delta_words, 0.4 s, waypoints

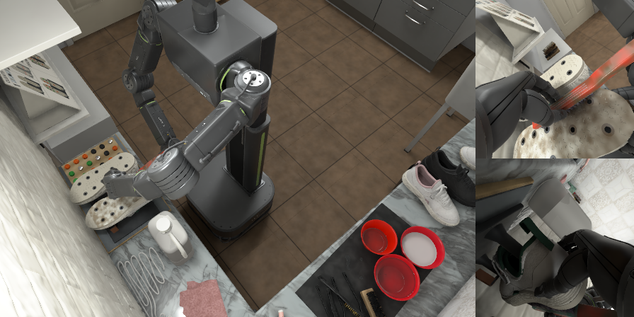R -337 1147 505, -77 -7 -63, 63 0 -77, 65, tips 13 -3 104, 18 73 105, 4 77 105, -10 77 102, -22 75 91. L -400 1075 500, 5 100 4, 69 -1 -73, 14, tips 14 -26 104, 19 -52 106, 6 -53 105, -9 -36 47, -18 -35 43. Base. Camera 1271, 0 87 49, 100 0 0

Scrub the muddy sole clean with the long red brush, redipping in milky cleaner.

R left 1 tipaway 0 close 14t495537496i499481498m500490499r501494500l501499500 L right 33 up 2 away 23 ccw 1 close 14t501476490i499512495m499511495r501502500l501501501 B500500500
